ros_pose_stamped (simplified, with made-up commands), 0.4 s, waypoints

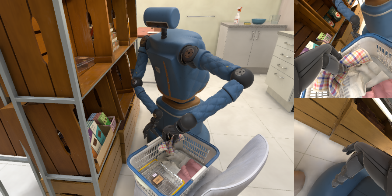R 319 47 269, -21 19 -96, 54 -79 -28, 96, tips 17 -13 122, 29 106 123, 6 107 125, -18 107 121. L 429 411 532, -1 0 -100, -18 98 0, 0, tips 16 -37 124, 24 -50 125, 6 -49 126, -13 -48 121. Camera 932 992 1190, -46 -76 -46, -85 52 -1
right_pose: {position: {x: 0.3194, y: 0.0472, z: 0.2686}, orientation: {x: -0.944, y: -0.296, z: 0.070, w: 0.125}}
right_gripper: {position: 0.0960}
right_thumb: {thumb_x: 0.0169, thumb_y: -0.0127, thumb_z: 0.1219}
right_index: {index_x: 0.0291, index_y: 0.1060, index_z: 0.1235}
right_middle: {middle_x: 0.0056, middle_y: 0.1070, middle_z: 0.1246}
right_ring: {ring_x: -0.0180, ring_y: 0.1068, ring_z: 0.1211}
left_pose: {position: {x: 0.4290, y: 0.4110, z: 0.5321}, orientation: {x: 0.092, y: -0.996, z: 0.000, w: 0.003}}
left_gripper: {position: 0.0000}
left_thumb: {thumb_x: 0.0155, thumb_y: -0.0371, thumb_z: 0.1239}
left_index: {index_x: 0.0237, index_y: -0.0498, index_z: 0.1247}
left_middle: {middle_x: 0.0056, middle_y: -0.0491, middle_z: 0.1255}
left_ring: {ring_x: -0.0126, ring_y: -0.0475, ring_z: 0.1208}

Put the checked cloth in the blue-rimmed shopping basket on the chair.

right_pose: {position: {x: 0.3194, y: 0.0470, z: 0.2686}, orientation: {x: -0.944, y: -0.295, z: 0.074, w: 0.125}}
right_index: {index_x: 0.0291, index_y: 0.1059, index_z: 0.1235}
left_pose: {position: {x: 0.4299, y: 0.4105, z: 0.4500}, orientation: {x: 0.097, y: -0.995, z: 0.000, w: -0.001}}
left_thumb: {thumb_x: 0.0204, thumb_y: -0.0689, thumb_z: 0.1095}
left_index: {index_x: 0.0217, index_y: -0.0312, index_z: 0.1158}
left_middle: {middle_x: 0.0056, middle_y: -0.0386, middle_z: 0.1199}
left_ring: {ring_x: -0.0121, ring_y: -0.0476, ring_z: 0.1204}
